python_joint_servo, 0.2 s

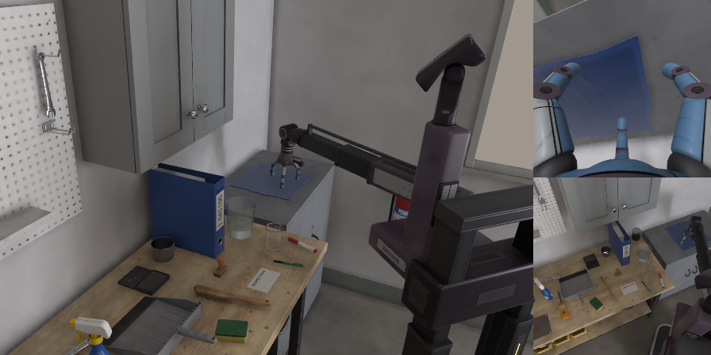R joints -18 156 200 0 -86 -71, 822 251 85, 6 1 -100, 2 100 1, 122, tips 0 -69 147, 59 34 147, -60 34 147. Torso joints 751. Camera -1042 1122 1063, 83 -35 -43, -37 -93 5
arm.servo_j([-0.316, 0.156, 0.200, -0.006, -1.509, -1.238])
arm.gripper.move(0.122)
arm.move_thumb(0.000, -0.069, 0.147)
arm.move_index(0.059, 0.034, 0.147)
arm.move_middle(-0.060, 0.034, 0.147)
torso.move(0.751)

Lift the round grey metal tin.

arm.servo_j([-0.383, 0.112, 0.154, -0.023, -1.379, -1.160])
arm.gripper.move(0.106)
arm.move_thumb(0.000, -0.064, 0.147)
arm.move_index(0.049, 0.029, 0.147)
arm.move_middle(-0.050, 0.029, 0.147)
